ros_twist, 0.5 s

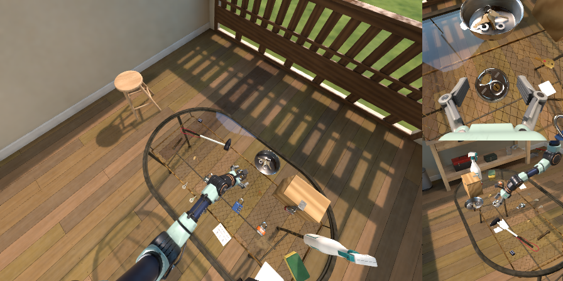R 455 77 22, 70 -7 -71, -10 -100 0, 92. Base. Camera 231 50 842, 21 34 -92, 85 -53 0

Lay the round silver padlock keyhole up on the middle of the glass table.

twist: {linear: {x: 0.000, y: 0.000, z: -0.005}, angular: {x: 0.00, y: 0.00, z: 0.00}}
gripper: {position: 0.065}
cmd_vel: {linear: {x: 0.000, y: 0.000}, angular: {z: 0.000}}
